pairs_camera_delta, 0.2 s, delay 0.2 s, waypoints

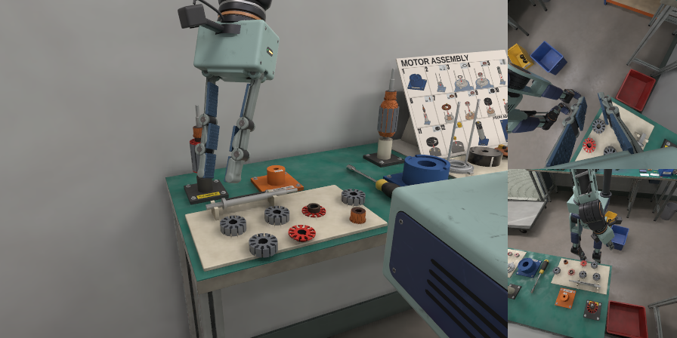R -44 -6 469, -14 99 2, -90 -14 41, 29. Base. Camera 362, -4 -92 -38

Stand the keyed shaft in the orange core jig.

position x=+27 y=+12 z=+96 rotation rx=-7.8 ry=+14.4 rz=+12.1 | base forward=+0 left=+0 turn_left=+0.0
